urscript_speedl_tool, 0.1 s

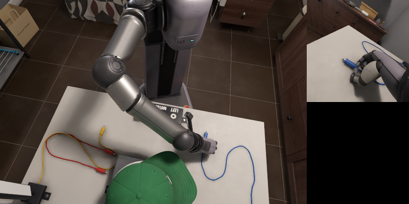R 213 756 221, 10 94 31, 95 0 -30, 0, tips 14 28 91, 16 45 92, 5 36 62, -8 34 56. Base. Camera 755, 2 89 46, 100 -2 0

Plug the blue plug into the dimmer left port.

speedl(in_tool([0.000, 0.000, 0.000, 0.00, 0.00, 0.00]), a=5)
rq_move(254)
set_thumb([0.005, 0.041, -0.014])
set_index([0.006, -0.040, -0.020])
set_middle([0.001, -0.002, -0.016])
set_ring([-0.002, 0.005, -0.014])
set_base([0.000, 0.000, 0.00])
